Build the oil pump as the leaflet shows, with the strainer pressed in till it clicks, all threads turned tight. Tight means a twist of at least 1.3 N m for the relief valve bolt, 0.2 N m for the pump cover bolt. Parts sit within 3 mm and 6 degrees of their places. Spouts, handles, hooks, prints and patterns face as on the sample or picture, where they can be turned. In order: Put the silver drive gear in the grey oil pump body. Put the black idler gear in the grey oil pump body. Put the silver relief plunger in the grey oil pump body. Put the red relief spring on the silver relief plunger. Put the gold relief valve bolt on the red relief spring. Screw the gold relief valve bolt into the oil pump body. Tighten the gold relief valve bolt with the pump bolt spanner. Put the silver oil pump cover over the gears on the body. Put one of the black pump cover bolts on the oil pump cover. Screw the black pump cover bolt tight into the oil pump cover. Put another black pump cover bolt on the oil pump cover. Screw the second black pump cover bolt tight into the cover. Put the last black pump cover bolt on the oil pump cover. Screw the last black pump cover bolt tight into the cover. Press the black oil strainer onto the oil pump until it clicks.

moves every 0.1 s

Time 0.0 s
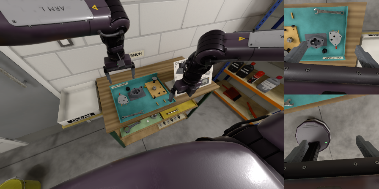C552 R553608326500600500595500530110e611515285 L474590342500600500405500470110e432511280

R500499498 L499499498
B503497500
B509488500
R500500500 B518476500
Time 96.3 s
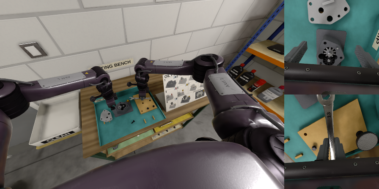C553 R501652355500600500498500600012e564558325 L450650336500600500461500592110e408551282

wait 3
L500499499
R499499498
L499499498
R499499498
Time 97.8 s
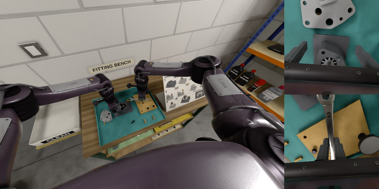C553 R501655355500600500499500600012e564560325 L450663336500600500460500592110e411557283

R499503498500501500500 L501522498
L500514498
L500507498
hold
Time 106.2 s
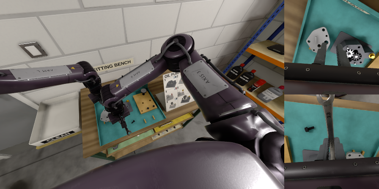C552 R469651307500600500422500438012e531541322 L437642337502600500573499569023e405536278

R487499482500465500500
R487499482500465500500
R487499482500465500500
R486499482500465500500
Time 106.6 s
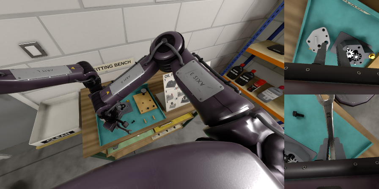C552 R463650300500600500459500409012e522538317 L437642337502600500572499569023e405536278

R486499483500465500500e478490486
R487501483499465501500e482498489
R487512484500466501500e485517494
R489525484500469500500e488534498
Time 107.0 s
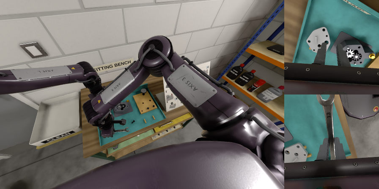C552 R456655292500600500518500402012e514539313 L437643337502600501572499569023e405537279

R493532489500480500500e492542499
R497533495500491501500e498539500
R500525498500497501500e500529500
R502515499e501519500
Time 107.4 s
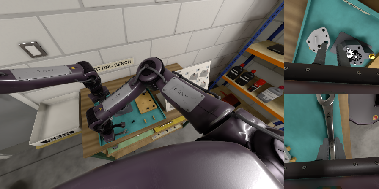C553 R454668290500600500531500405012e512555312 L437642337502600501572499569023e406537278

R502506500e500511500
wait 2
R501499499
hold
L501499499
R502499500
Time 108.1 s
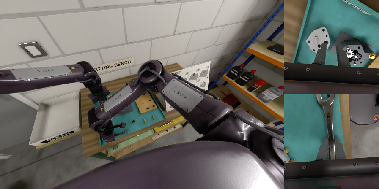C552 R455669290500600500531500405012e512557313 L437642337502600500572499569023e406536278

R503499500 L502499499
hold
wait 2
R501499499500500500518
hold
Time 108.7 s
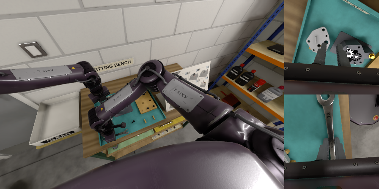C552 R455669291500600500531500405012e512557313 L437642337502600500572499569023e406536278

hold
hold
hold
hold
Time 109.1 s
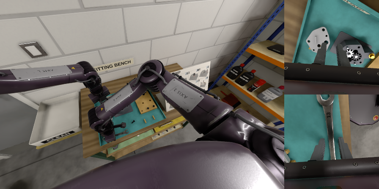C552 R455669291500600500531500405030e512557313 L437642337502600500572499569023e406536278

hold
hold
R501494499
R501485499e506500504
R506480501501506500500e513501508
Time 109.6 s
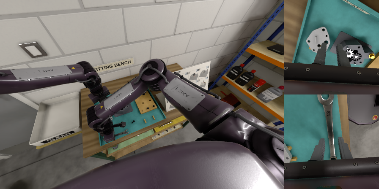C552 R455664290500600500530500405030e514557314 L437642337502600501572499569023e406536279

R515480504500516500500
R522484505500525500500
R526490507500532500500e523498512
R528494507500536500500e526499512
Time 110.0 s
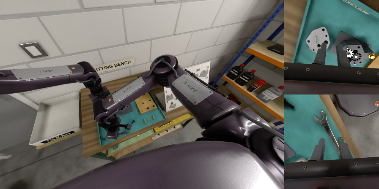C552 R465659293500600500489500401030e523556319 L437643337501600500572499569023e405537278

R529495508500536500500
R529495508500536499500 L500502496
R528495509500536499500 L499507491
R527495510500536500500 L496514485500500501500
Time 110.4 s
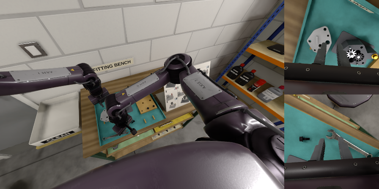C552 R475656297500600500443500418030e536557324 L436644336501600500572499569023e404537278

R527495511500536500500 L494520479
R527495512500536500500 L493522477e485517492
R526495513500536500500e530496503 L493521478500500501500
R525495513500536500500e529494502 L494517482
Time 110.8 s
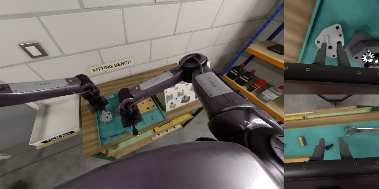C552 R487655303500600500408500461030e551558326 L433654327500600500572500569023e398543274

R526495514500536500500 L497511488
R526495516500536500500e528494499 L499506493
R525496517500535500500e523489498
R524495517500535500500e525491497
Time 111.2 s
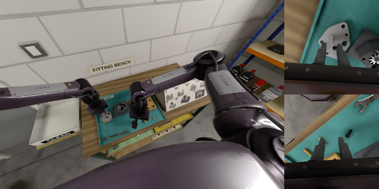C552 R499653311500600500402500522030e564555326 L432657323500600500572500569023e397545273

R524495517500536500500
R522495516500533500500
R518496514500528499500
R514497510500521499500
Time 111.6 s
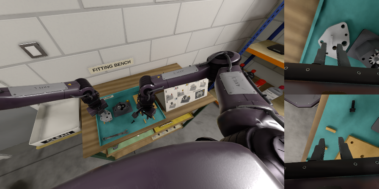C552 R507651318500600500421500561030e575554324 L432657323500600500572500569023e396544273

R508498506500513500500
R504499503500507500500
R502499501
hold
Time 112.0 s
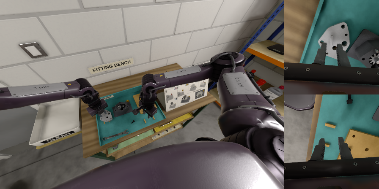C552 R510650320500600500430500571030e578555323 L432657323500600500572500569023e397544273

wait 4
R499500499 L499499499
hold
hold
L500500499
hold
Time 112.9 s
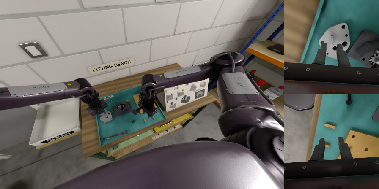C552 R509650320500600500430500571030e577555323 L432657323500600500572500569023e397544273

L500501499
L500509499
L500517499
R500499499 L500516499
